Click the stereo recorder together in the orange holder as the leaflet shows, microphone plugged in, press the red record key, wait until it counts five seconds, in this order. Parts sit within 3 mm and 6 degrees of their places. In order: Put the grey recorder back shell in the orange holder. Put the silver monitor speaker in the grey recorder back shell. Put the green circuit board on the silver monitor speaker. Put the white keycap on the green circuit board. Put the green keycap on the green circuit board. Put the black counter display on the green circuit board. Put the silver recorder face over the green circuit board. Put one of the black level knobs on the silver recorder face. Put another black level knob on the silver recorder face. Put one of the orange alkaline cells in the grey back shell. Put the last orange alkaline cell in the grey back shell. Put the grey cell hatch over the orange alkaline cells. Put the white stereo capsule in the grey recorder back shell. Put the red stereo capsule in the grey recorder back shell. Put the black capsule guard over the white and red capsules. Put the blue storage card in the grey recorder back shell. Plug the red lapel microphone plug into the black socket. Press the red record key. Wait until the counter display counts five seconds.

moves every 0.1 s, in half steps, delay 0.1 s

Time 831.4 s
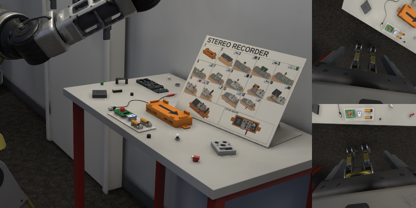C519 R455571612500600500574500433110e492529552 L424563669500600500574500433110e355520685

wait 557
B504500494
B514500482
B525499467
B536498454
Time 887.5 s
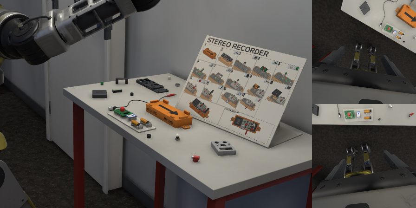C519 R457571612500600500573500431110e493529551 L427563669501600500573500431110e359520687

L504502501 B544498443
R502500498 L504500499 B550498435
B553497430
B553496429
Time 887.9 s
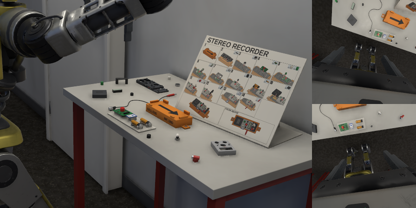C519 R475571611500600500560500420110e500529544 L456563672500600500560500420110e391520701

B552496431
B548497437
B541498445
B532498457
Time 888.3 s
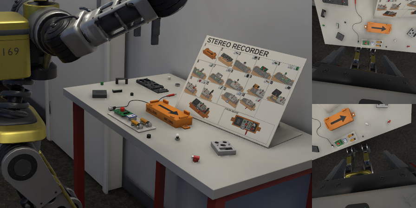C519 R499571604500600500540500408110e508529532 L494563668500600500540500409110e441520712

B522499470
B511500485
R498500502 L495500503
hold
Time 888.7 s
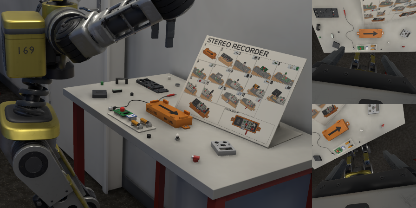C519 R507572600500600500533500406110e509529529 L507563664500600500533500406110e453520712

hold
hold
hold
hold
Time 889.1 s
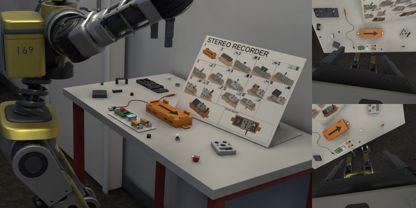C519 R506572600500600500533500406110e509529530 L506563665500600500533500406110e452520712

L500502502500500500466
L500508508500494500500
L498518520500488500500
L497532534500478500500
